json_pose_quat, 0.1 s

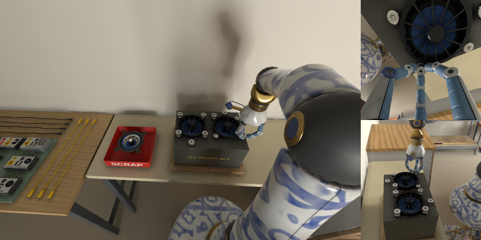R 426 -85 214, 0 0 -100, 57 -82 0, 19, tips 0 -18 146, 15 9 146, -15 9 146. Base. Camera 20 155 711, 69 4 -73, 5 -100 0
{"arm": {"position": [0.426, -0.085, 0.214], "rotation": [0.001, 0.955, 0.297, 0.000], "gripper": 0.019, "thumb": [0.000, -0.018, 0.146], "index": [0.015, 0.009, 0.146], "middle": [-0.015, 0.009, 0.146]}, "base": [0.000, 0.000, 0.000]}

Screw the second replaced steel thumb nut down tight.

{"arm": {"position": [0.426, -0.085, 0.213], "rotation": [-0.003, 0.999, 0.049, 0.001], "gripper": 0.004, "thumb": [0.000, -0.008, 0.142], "index": [0.003, 0.003, 0.139], "middle": [-0.004, 0.000, 0.139]}}
